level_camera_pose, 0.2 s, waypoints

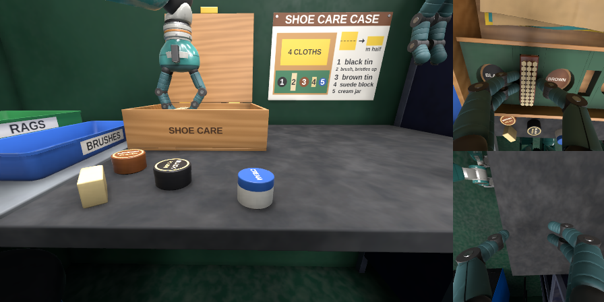R 293 -57 253, 1 100 0, 1 0 100, 63, tips 0 -41 145, 12 40 147, -12 40 147. L -107 36 462, 0 100 0, 100 0 0, 27, tips 0 21 145, 12 -22 146, -12 -22 146. Base. Head 0 17. Camera 123, 0 29 96, 100 0 0
R573486313501600500501500600063t500500500i500500500m500500500 L473509366500600500600500500027t500500500i500500500m500500500 B500500500 E500500

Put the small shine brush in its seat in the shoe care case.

R573486313501600500501500600064 L473507366500600500600500499040t500509500i500493500m500492500 E501499
